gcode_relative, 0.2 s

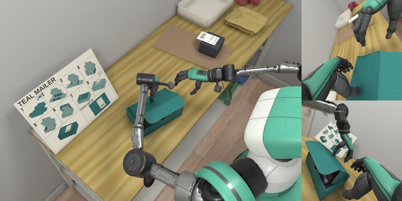R 545 -53 159, 23 35 -91, 77 51 39, 72, tips 15 3 124, 21 90 126, 4 90 125, -13 91 122, -28 92 108. L 609 78 130, -7 6 -100, -70 71 9, 56, tips 15 -11 124, 21 -82 126, 4 -82 125, -12 -83 122, -27 -85 110. Base. Camera -30 520 1149, 49 -33 -81, -54 -84 1

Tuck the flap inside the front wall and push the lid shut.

T1 G91 G1 X-32.5 Y8.4 Z17.5 A-1.1 B1.0 C-2.6 S72.1
T2 G91 G1 X-0.1 Y0.1 Z0.5 A0.0 B0.0 C0.0 S56.5
T2 M100 (thumb) 0.3 -1.0 -0.2
